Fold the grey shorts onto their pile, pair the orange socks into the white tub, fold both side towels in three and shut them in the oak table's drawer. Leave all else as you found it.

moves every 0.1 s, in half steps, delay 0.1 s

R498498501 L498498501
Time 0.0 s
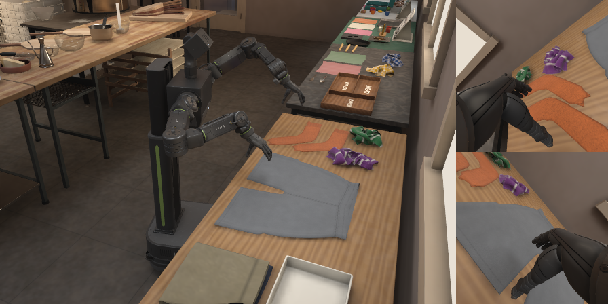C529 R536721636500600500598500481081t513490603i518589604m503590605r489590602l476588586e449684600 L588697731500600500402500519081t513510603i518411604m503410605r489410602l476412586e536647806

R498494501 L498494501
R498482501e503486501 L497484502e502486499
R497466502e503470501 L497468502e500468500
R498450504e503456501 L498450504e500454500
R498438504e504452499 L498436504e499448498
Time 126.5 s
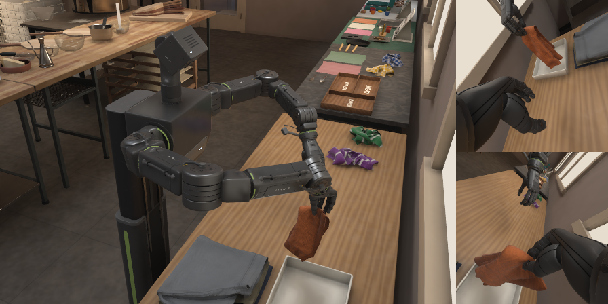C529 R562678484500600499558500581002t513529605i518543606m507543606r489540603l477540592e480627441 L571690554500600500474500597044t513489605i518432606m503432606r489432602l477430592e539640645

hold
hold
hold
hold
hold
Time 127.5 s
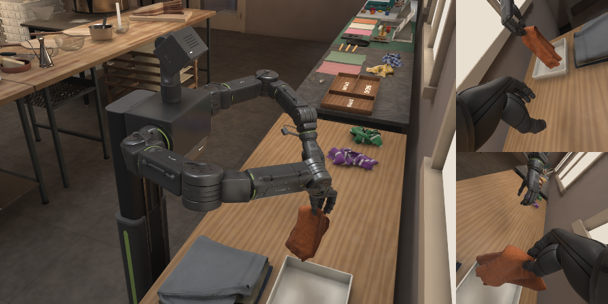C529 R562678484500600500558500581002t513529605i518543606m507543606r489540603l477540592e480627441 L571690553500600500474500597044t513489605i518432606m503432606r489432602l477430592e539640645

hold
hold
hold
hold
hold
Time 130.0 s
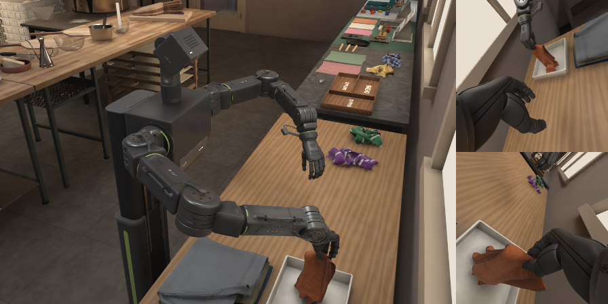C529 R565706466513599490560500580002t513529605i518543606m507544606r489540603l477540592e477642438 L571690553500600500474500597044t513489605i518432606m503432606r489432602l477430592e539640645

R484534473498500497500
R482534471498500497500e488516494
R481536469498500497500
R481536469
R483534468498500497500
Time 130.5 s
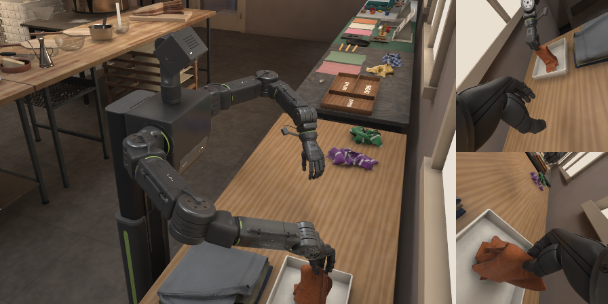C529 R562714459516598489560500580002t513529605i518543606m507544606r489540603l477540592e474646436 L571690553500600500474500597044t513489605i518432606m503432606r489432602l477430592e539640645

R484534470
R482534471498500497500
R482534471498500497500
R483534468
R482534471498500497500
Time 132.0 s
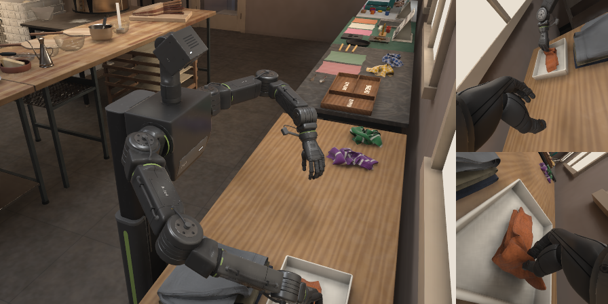C529 R553737440520597485560500580002t513529605i518543606m507544606r489540603l477540592e466661435 L571690553500600500474500597044t513489605i518432606m503432606r489432602l477430592e539640645

hold
hold
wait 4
R499498503
hold
hold
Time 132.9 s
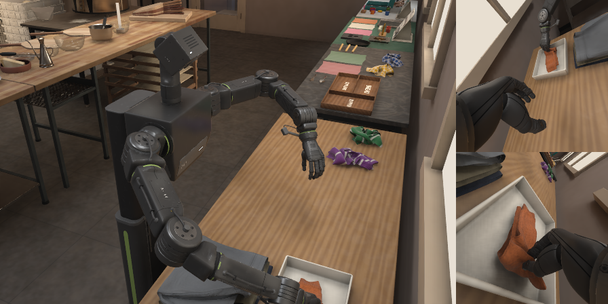C529 R552739438520597485560500580002t513529605i518543606m507544606r489540603l477540592e465663435 L571690553500600500474500597044t513489605i518432606m503432606r489432602l477430592e539640645

hold
R495502496499500498500
R493506493
R489510488499502498500
R489512488
hold
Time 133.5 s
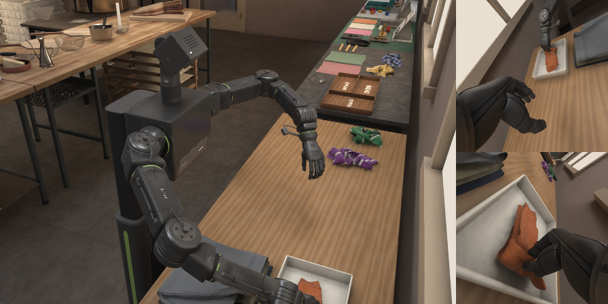C529 R551740437521597484560500580002t513529605i518543606m507544606r489540603l477540592e465664435 L571690553500600500474500597044t513489605i518432606m503432606r489432602l477430592e539640645

hold
hold
hold
R497500502t503531485i498483492m497490495r500501500l499502500
R497500502500498500500t501516494i499496498m497500498r499509501l497509501
Rt500497499i500511500m498512499r499517500l498520501
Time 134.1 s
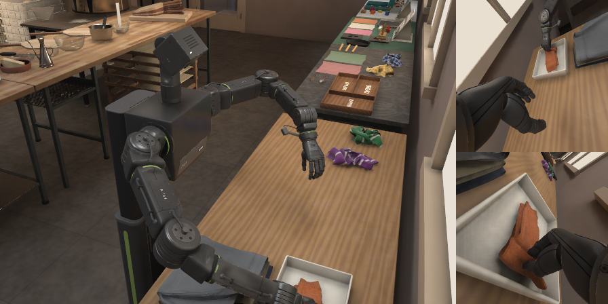C529 R551741436521596484560500580003t513529605i518543606m504544606r489541603l477541592e465664435 L571690553500600500474500597044t513489605i518432606m503432606r489432602l477430592e539640645

Rt500490500i500515500m500515499r500517499l500519500
Rt500487500i500516499m500514499l502512499
R498496501i500509499m500507500r501506499
R497482502t500497500l501502499
R496466501i500499500
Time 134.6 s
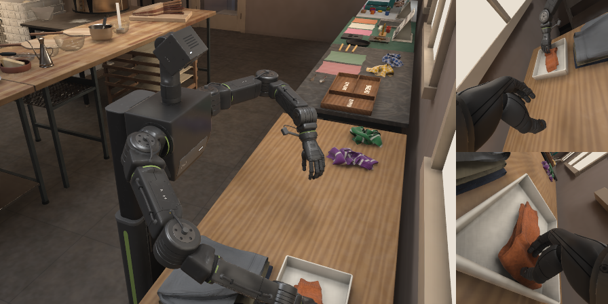C529 R551741436521597484560500580030t512518604i518561605m504560605r489560602l476561592e465665435 L571690553500600500474500597044t513489605i518432606m503432606r489432602l477430592e539640645

R496454501
R493448500e490466485
R489444502502500503500e488464486
R485436503505500507500e485462486
R482432505506500508500e485460486
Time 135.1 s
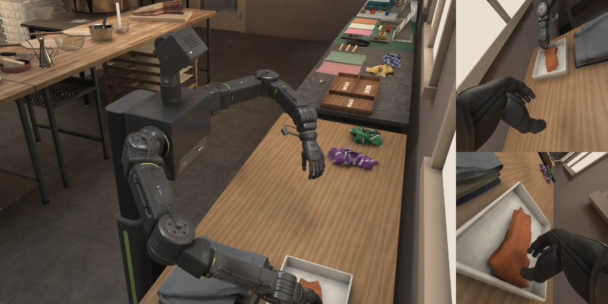C529 R549731436520597485560500580029t512518604i518559605m504561605r489561602l477562592e462659432 L571690553500600500474500597044t513489605i518432606m503432606r489432602l477430592e539640645

R479430505507500507500e483460485
R479432505507500507500
R479432505508500509500
R480430506507500510500
R480434506506500508500
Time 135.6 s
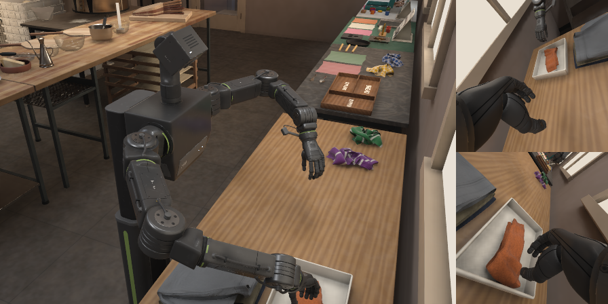C529 R546718437515598489560500580029t512519604i518559605m504561605r489561602l477562592e457650429 L571690553500600500474500597044t513489605i518432606m503432606r489432602l477430592e539640645

R486454505
R491476501502500503500
hold
hold
R498500501
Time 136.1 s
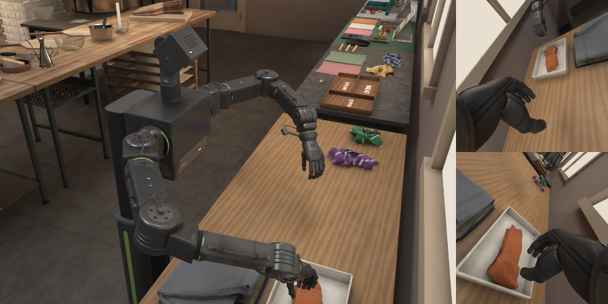C529 R543709438511599492560500580029t512519604i518559605m504561605r489561602l477562592e455646428 L571690553500600500474500597044t513489605i518432606m503432606r489432602l477430592e539640645

hold
hold
R473508521496498505500t500494500i500506500m500505500r500506500l500506500
R448516538491496511500t500490500i500510500m500509500r500510500l500510500e475484493
R429522552488494518500i500509500e470480492
R424522555488494518500m500505500e475478493
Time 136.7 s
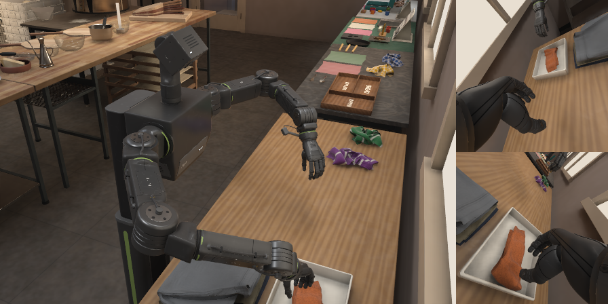C529 R540710441508599490559503581039t512514604i518565605m504565605r489566602l477567592e453645427 L571690553500600500474500597044t513489605i518432606m503432606r489432602l477430592e539640645

R423522558489494520500e477486494
R425524557489494520500e481492496
R425524557488494521500e483496497
R424524555488492521500e489494498
R424524555488494518500e492496498
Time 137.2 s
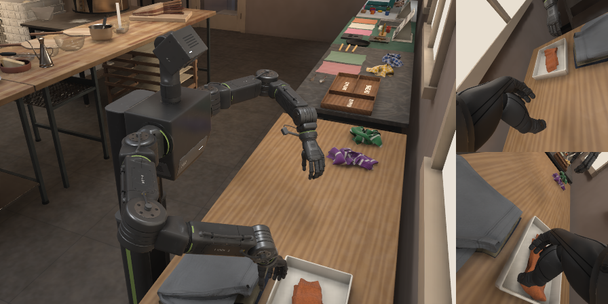C529 R523716452495598481554519582049t512509604i518569605m503570605r489570602l477571592e447642426 L571690553500600500474500597044t513489605i518432606m503432606r489432602l477430592e540639645

R429522552490494517500e497496499
R448516538492496513500
hold
hold
hold
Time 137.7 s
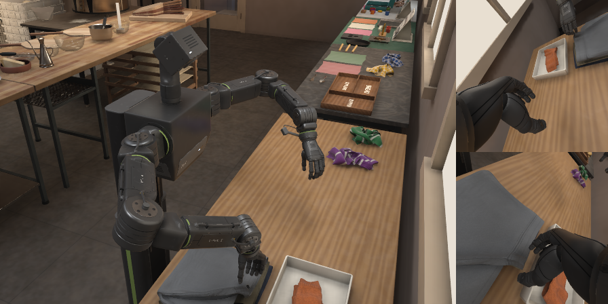C529 R510720461485595473548531582049t512509604i518569605m503570605r489570602l477571592e445641425 L571690553500600500474500597044t513489605i518432606m503432606r489432602l477430592e540640645

hold
hold
R497502502
R495508503
R495512503
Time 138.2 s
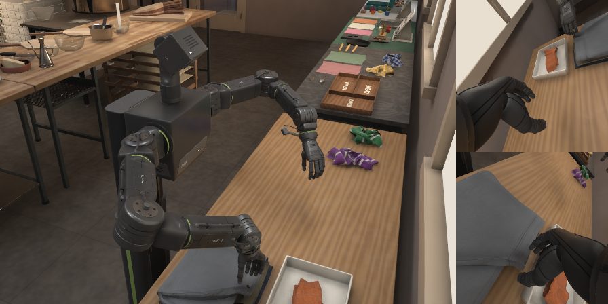C529 R510720462485595473548531582049t512509604i518569605m503570605r489570602l477571592e446641425 L571690553500600500474500597044t513489605i518432606m503432606r489432602l477430592e540640645

R495514503
R495514503
R495512503
R495512503
R495512503
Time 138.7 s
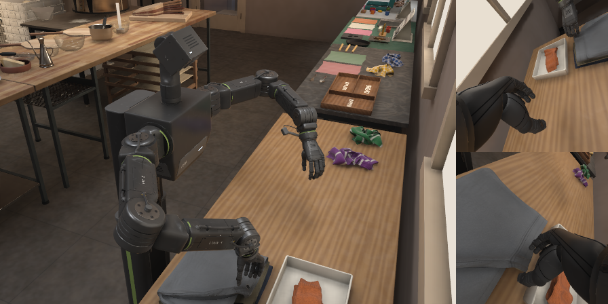C529 R509723462485595473548531582049t512509604i518569605m503570605r489570602l477571592e446642426 L571690553500600500474500597044t513489605i518432606m503432606r489432602l477430592e540640645

R495512503
R495512503
R494512502
R494514502
R494512502
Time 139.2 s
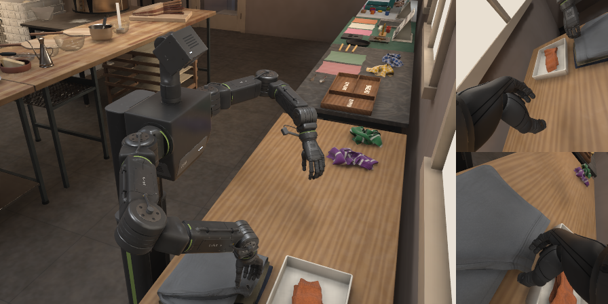C529 R508726463485595473548531582049t512509604i518569605m503570605r489570602l477571592e446644426 L571690553500600500474500597044t513489605i518432606m503432606r489432602l477430592e540640645

R495512503503500501500
R495512503
R495512503
R495512503
R495512503
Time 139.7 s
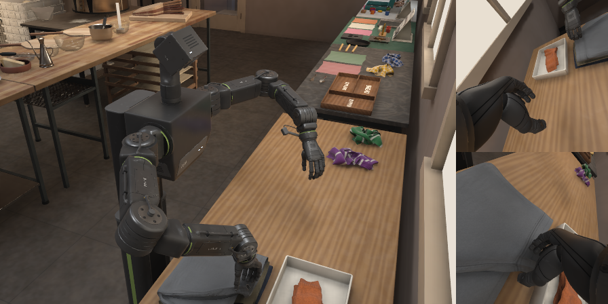C529 R508729463484595474547530583049t512509604i518569605m503570605r489570602l477571592e447645426 L571690553500600500474500597044t513489605i518432606m503432606r489432602l477430592e540640645

R494510499
R493508493
R493506490
R492506488
R492504488
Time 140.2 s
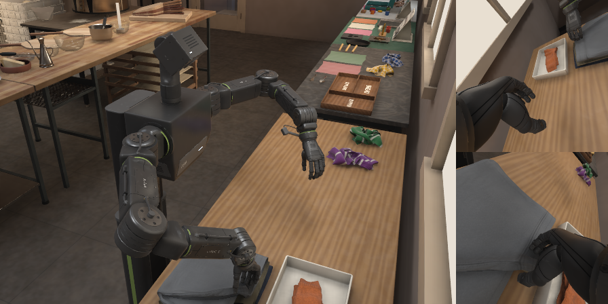C529 R507731462485595474547530583049t512509604i518569605m503570605r489570602l477571592e446646426 L571690553500600500474500597044t513489605i518432606m503432606r489432602l477430592e540640645

R492504488
R492502488
R492502488
R494500487
R494500487
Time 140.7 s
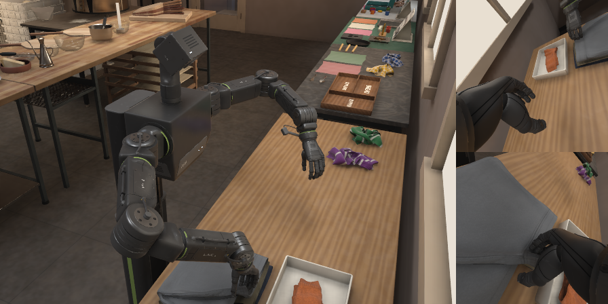C529 R505732460485595474547530583049t512509604i518569605m503570605r489570602l477571592e444646426 L571690553500600500474500597044t513489605i518432606m503432606r489432602l477430592e540640645

R494500487
R492500488
R492500488
R492500488
R491500487m500499500
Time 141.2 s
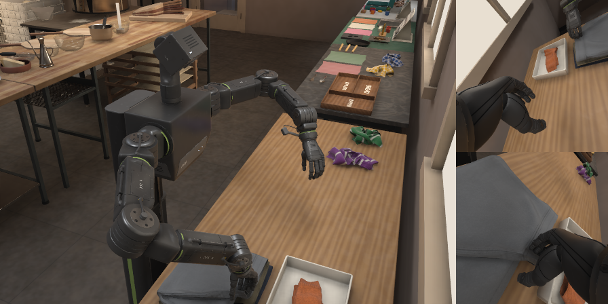C529 R504733457485595474548530583049t512509604i518569605m503570605r489570602l477571592e442646425 L571690553500600500474500597044t513489605i518432606m503432606r489432602l477430592e540640645

R491500487
R491500487
R494500487
R494502487
R492502488
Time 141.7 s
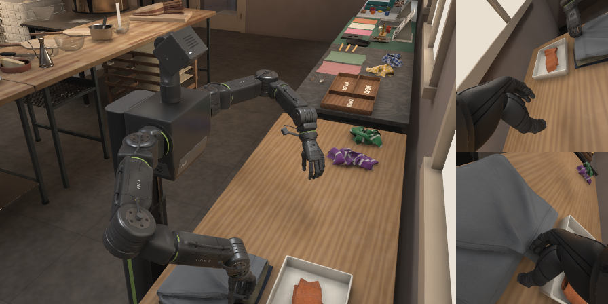C529 R503733454485595474548530583049t512508604i518569605m503570605r489570602l477571592e440646425 L571690553500600500474500597044t513489605i518432606m503432606r489432602l477430592e540640645

R492500488
hold
hold
R497500499
hold
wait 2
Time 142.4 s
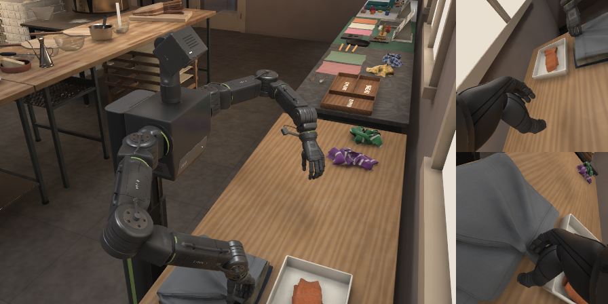C529 R502733452485595474548530583049t512508604i518570605m503570605r489570602l477571592e439646425 L571690553500600500474500597044t513489605i518432606m503432606r489432602l477430592e540640645

Rm499499500
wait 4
Rm501500500
hold
R498500501497500499500
hold
R498502501
hold
hold
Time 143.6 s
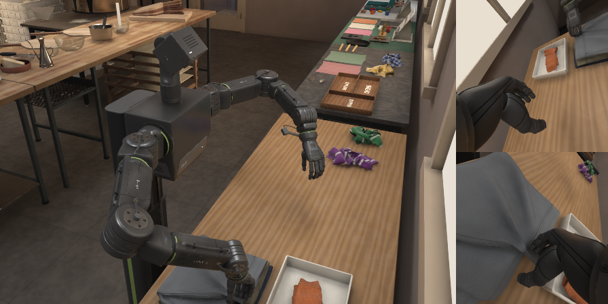C529 R502733452485595473548531582049t512508604i518570605m504570605r489570602l477571592e439646425 L571690553500600500474500597044t513489605i518432606m503432606r489432602l477430592e540640645

R498500501
R498502501
hold
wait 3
R499500503
R502500506
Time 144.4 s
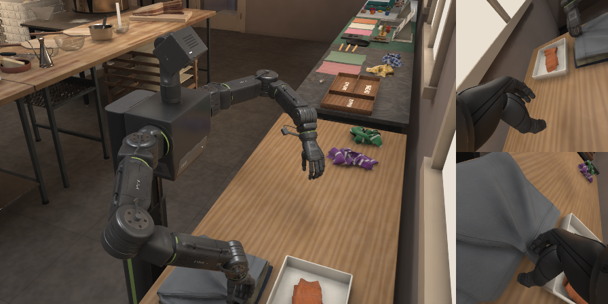C529 R502734452485595473548531582049t512508604i518570605m504570605r489570602l477571592e439647425 L571690553500600500474500597044t513489605i518432606m503432606r489432602l477430592e540640645

R504502509
R505502511
R504502512
R504500512
R504500512
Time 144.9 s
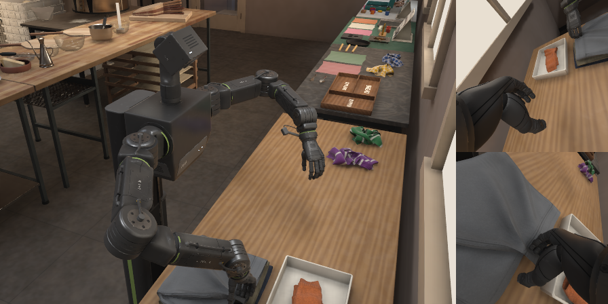C529 R503734454485595473548531582049t512508604i518569605m504570605r489570602l477571592e441647425 L571690553500600500474500597044t513489605i518432606m503432606r489432602l477430592e540640645

R505500511
R505500511
R505500511
R502500511
R500500507500498500500m500501500
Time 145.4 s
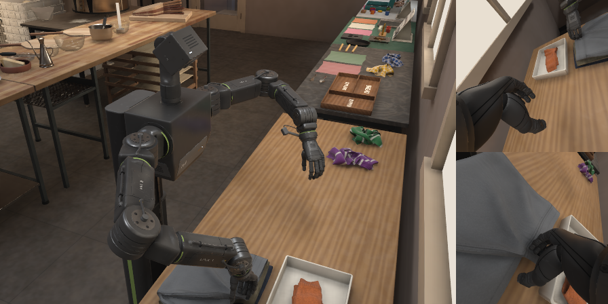C529 R504735456485595473548531582048t512508604i518569605m504569605r489570602l477571592e443647425 L571690553500600500474500597044t513489605i518432606m503432606r489432602l477430592e540640645

hold
Ri500501500
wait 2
R498486501m499502500
R498466501
R498450501500502500500
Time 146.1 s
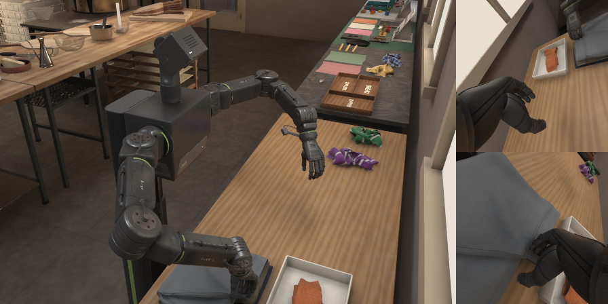C529 R504734457485595473547531583049t512508604i518570605m503570605r489570602l477571592e443647425 L571690553500600500474500597044t513489605i518432606m503432606r489432602l477430592e540640645

R497444499m501500500
R497436495505508497500m501499500
R494430487512516492500
R490426482518524488500
R489424481520528486500
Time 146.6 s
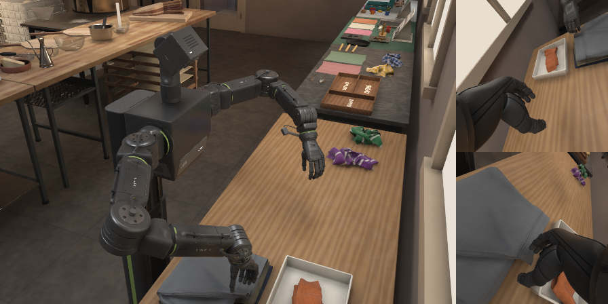C529 R504722456486596476551528581049t512508604i518570605m504570605r489570602l477571592e436644425 L571690553500600500474500597044t513489605i518432606m503432606r489432602l477430592e540640645

R489422481520530484500
R489424481519528485500
R490442485515522490500
R494468492508512494500
hold
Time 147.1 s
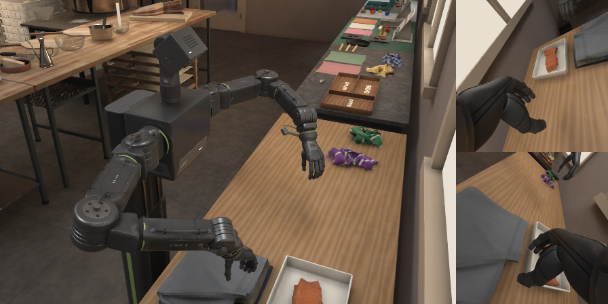C529 R502706452493599492569511572049t512508604i518570605m504570605r489570602l477571592e420641426 L571690553500600500474500597044t513489605i518432606m503432606r489432602l477430592e540640645

hold
hold
hold
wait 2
R497500502
hold
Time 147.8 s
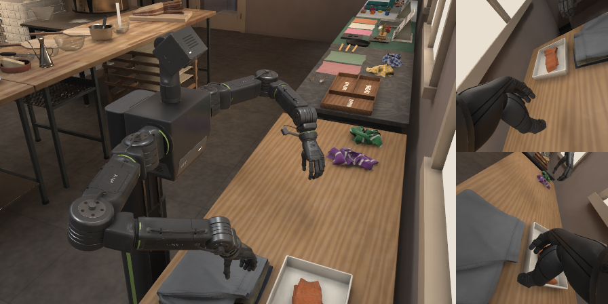C529 R502705452494600494570509570049t512508604i518570605m504570605r489570602l477571592e419641426 L571690553500600500474500597044t513489605i518432606m503432606r489432602l477430592e540640645

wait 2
B499500500
B495502500
R498498501 B488505500
B480509500
B473512501
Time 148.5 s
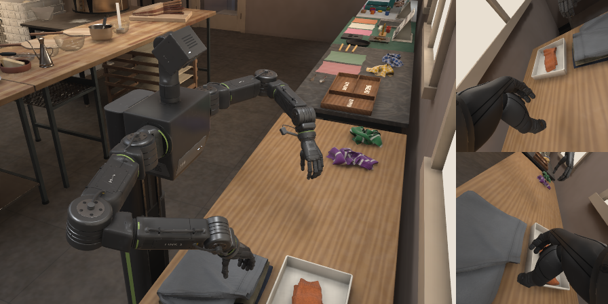C529 R500705454493600494570509570049t512508604i518570605m504570605r489570602l477571592e417641428 L569690555500600500474499597044t513489605i518432606m503432606r489432602l477430592e538640647

B466515501
B459517501
B453520501
B448522501
B444524501
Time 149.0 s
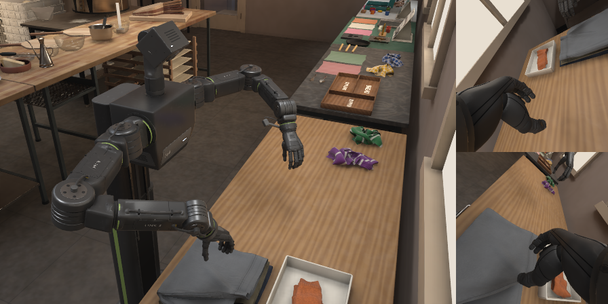C529 R486705471494600494570509571049t512508604i518570605m504570605r489570602l477571592e404641443 L554690573500600500474500597044t513489605i518432606m503432606r489432602l477430592e524640663

B440525501
B437527501
B434528501
B433529501
B432529501
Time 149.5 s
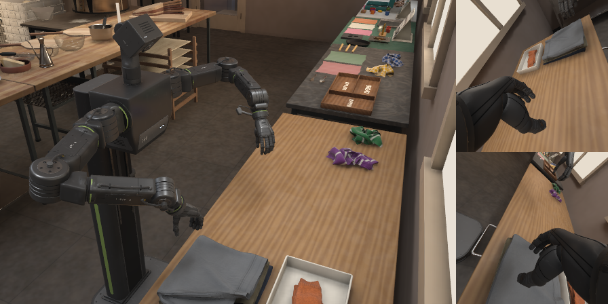C529 R462705498494600494570509571049t512508604i518570605m504570605r489570602l477571592e382641469 L530690600500600500474500596044t513489605i518432606m503432606r489432602l477430592e501640689

B433529501
B434528501
B437527501
B440525501
B444524501
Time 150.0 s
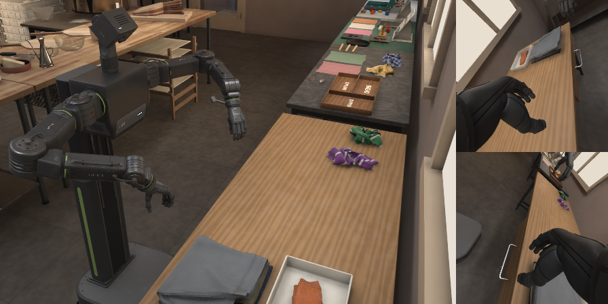C529 R437705527494600493570509571049t512508604i518570605m504570605r489570602l477571592e357641498 L505690629500600500473500596044t513489605i518432606m503432606r489432602l477430592e475640718

B448522501
B453520501
B460517501
B466514500
B473511500
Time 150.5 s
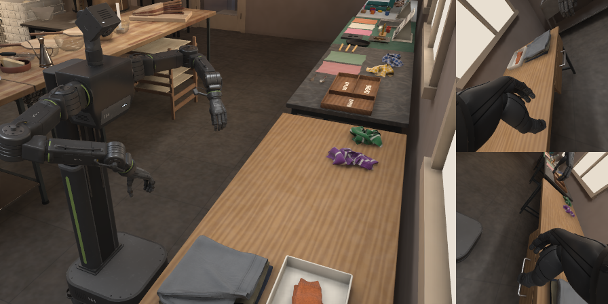C529 R419705548494600493569509571049t512508604i518570605m504570605r489570602l477571592e338641519 L487690650500600500473500596044t513489605i518432606m503432606r489432602l477430592e455640739

B480508500
B489505501
hold
hold
hold
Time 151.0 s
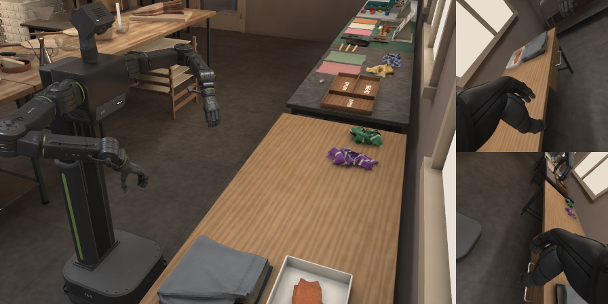C529 R414705553494600493569509571049t512508604i518570605m504570605r489570602l477571592e332641526 L481690656500600500473500596044t513489605i518432606m503432606r489432602l477430592e449640747

hold
hold
hold
hold
hold
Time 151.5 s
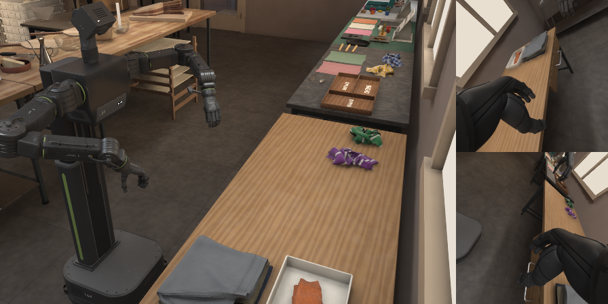C529 R414705553494600493569509572049t512508604i518570605m504570605r489570602l477571592e332641526 L482690655500600500473500596044t513489605i518432606m503432606r489432602l477430592e449640747

hold
R498504501 L498504501
R497516502e502518499 L497516502e502518499
R497532502e502536499 L497532502e502536499
R498550501e502552499 L498550501e502552499
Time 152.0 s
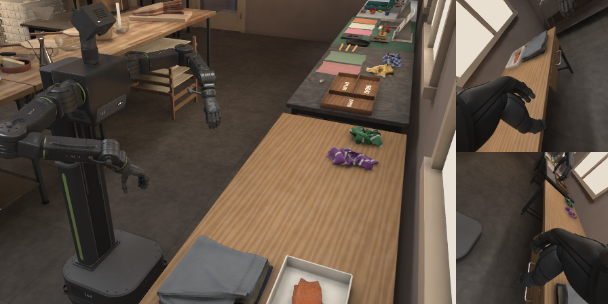C529 R414707553494600493569509572049t512508604i518570605m504570605r489570602l477571592e332642526 L482692655500600500473500596044t513489605i518432606m503432606r489432602l477430592e449640747

R500562500e504558499 L498562501e502558499
R500568500e504560499 L498568501e502562499
R498564501e504558499 L498564501e502560499
R497556502e502556499 L498556501e502556499
R497550502e500554500 L498550501e502554499
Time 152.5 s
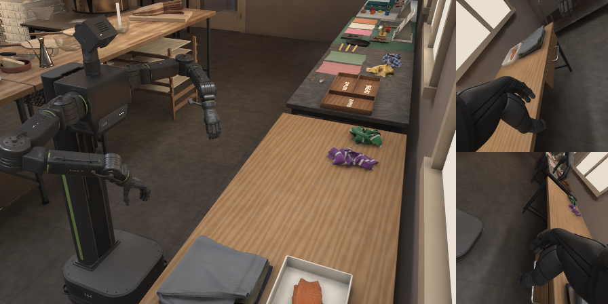C529 R414720553494600493569509571049t512508604i518570605m504570605r489570602l477571592e332654526 L482706655500600500473500596044t513489605i518432606m503432606r489432602l477430592e449653747

R497542502e500554500 L498542501e502552499
R498528501e500540500 L498528501e502538499
L498512501
hold
hold
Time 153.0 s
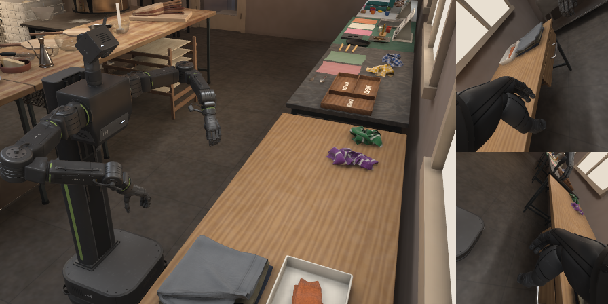C529 R414727553494600493569509572049t512508604i518570605m504570605r489570602l477571592e332664526 L482713655500600500473500596044t513489605i518432606m503432606r489432602l477430592e449662747

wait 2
R505510497503512491500
R510522493505522482500
R512532489509532477500
R514536488507534475500
R515536490509534474500
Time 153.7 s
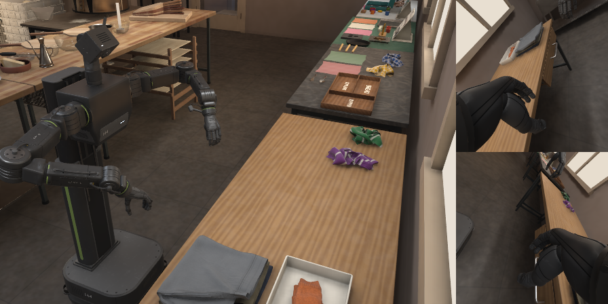C529 R416730552501600496577502564049t512508604i518570605m504570605r489570602l477571592e329665526 L482713655500600500473500596044t513489605i518432606m503432606r489432602l477430592e449662747

R515536490508534473500
R515534490508534473500
R515534490506534474500
R513530491506532477500
R512528492505526479500
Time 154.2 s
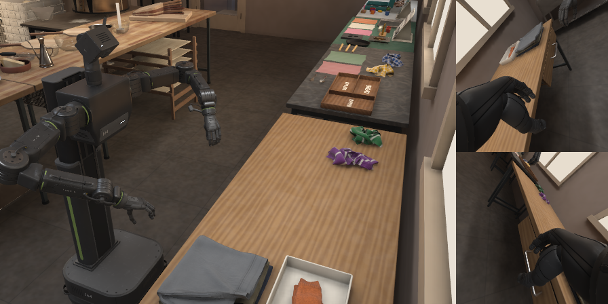C529 R421738549520598499589482541049t512508604i518570605m504570605r489570602l477571592e326667527 L482713655500600500473500596044t513489605i518432606m503432606r489432602l477430592e449662747

R509526496506522481500
R509524496508522483500
R509524496508522483500
R511524495506524481500
R513528494505528479500
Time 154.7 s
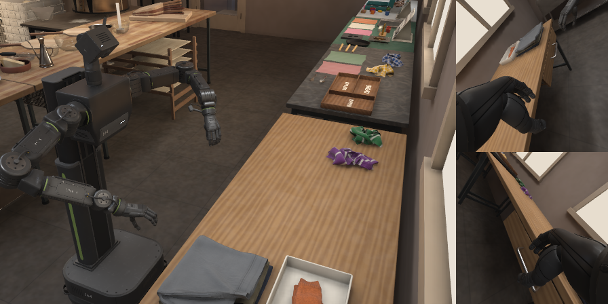C529 R424744548533594499592468523049t512508604i518570605m504570605r489570602l477571592e326672528 L482713655500600500473500596044t513489605i518432606m503432606r489432602l477430592e449662747

R514530493507532475500
R515534490508534473500
R515534490508534473500
R515536490508534473500
R514534493506534474500
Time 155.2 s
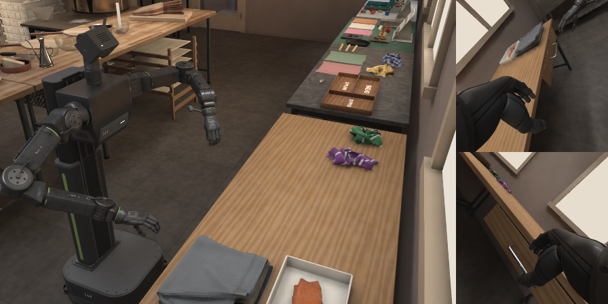C529 R428751546548588495588452500049t512508604i518570605m504570605r489570602l477571592e323686532 L482713655500600500473500596044t513489605i518432606m503432606r489432602l477430592e449662747

R514532495502530472500
R513526498496526469500
R514524500490524468500
R513522501490522468500
R513522501490522468500
